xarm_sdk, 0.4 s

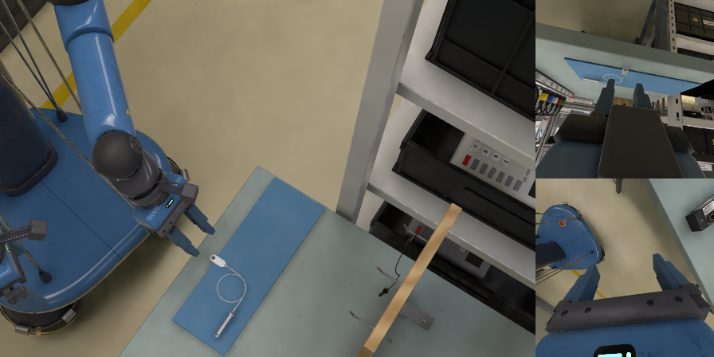R 403 -196 131, 17 13 -98, 94 -31 12, 94. L 537 49 64, 61 10 -79, -16 99 -1, 36. Base. Camera 925 -197 1410, -26 28 -92, 73 68 0
right.set_servo_cartesian([403.3, -195.6, 131.5, 172.9, -10.2, 72.9])
right.set_gripper_position(850)
left.set_servo_cartesian([536.8, 49.3, 63.7, -179.5, 38.0, -170.3])
left.set_gripper_position(324)
base.move(0.0, 0.0, 0.0)

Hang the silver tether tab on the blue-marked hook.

right.set_servo_cartesian([403.3, -195.5, 131.5, 172.8, -10.2, 72.9])
left.set_servo_cartesian([544.8, 50.5, 55.5, -179.5, 38.0, -170.2])
left.set_gripper_position(279)
